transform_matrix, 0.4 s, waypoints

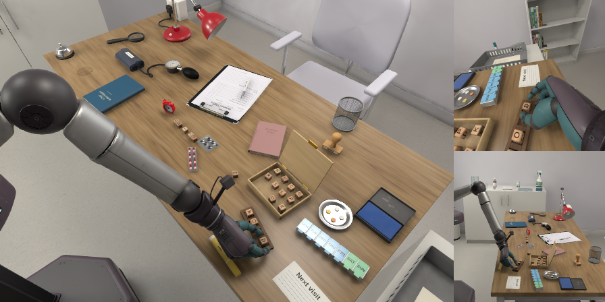R 726 148 30, 65 29 -70, 41 -91 1, 19, tips 15 23 124, 15 71 125, 7 44 73, -10 41 63, -21 38 57. Camera 671 -162 747, -6 64 -76, 100 8 -2
matrix: 0.636 0.409 0.654 0.726 0.292 -0.912 0.287 0.148 0.714 0.009 -0.700 0.030; gripper: 0.019; thumb: 0.015 0.023 0.124; index: 0.015 0.071 0.125; middle: 0.007 0.044 0.073; ring: -0.010 0.041 0.063; little: -0.021 0.038 0.057

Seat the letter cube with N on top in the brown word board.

matrix: 0.633 0.405 0.660 0.693 0.286 -0.914 0.286 0.197 0.719 0.008 -0.695 0.081; thumb: 0.016 0.023 0.124; index: 0.015 0.070 0.125; ring: -0.010 0.041 0.065
